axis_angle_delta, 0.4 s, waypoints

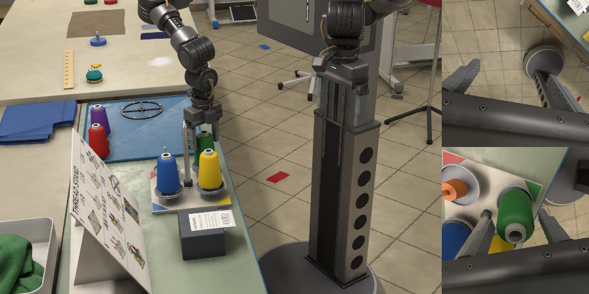R 419 -42 131, 0 0 -100, -99 -12 0, 72. L 367 478 412, 0 0 -100, 0 -100 0, 110. Base. Camera 1231 1393 984, -46 -76 -47, -85 53 -3

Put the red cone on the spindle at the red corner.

right position: 0.6 -0.9 6.1
left position: 0.0 0.0 0.0
base: 0.0 0.0 0.0
